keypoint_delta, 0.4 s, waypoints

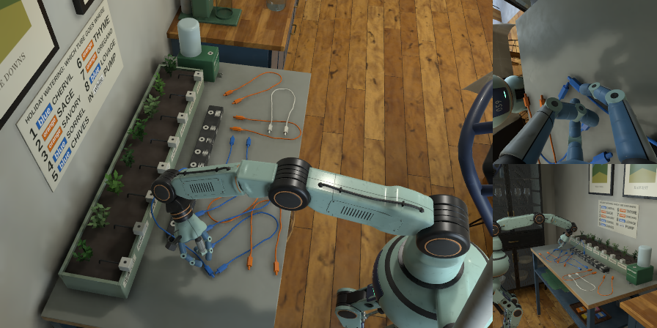R -115 1211 634, 36 81 -47, -49 59 64, 25, tips 0 26 109, 15 9 146, -15 9 147. Base. Camera 2072, 0 77 64, 100 -1 0

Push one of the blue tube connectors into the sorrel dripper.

R512516481498502503503497498t500500500i500500500m500500500
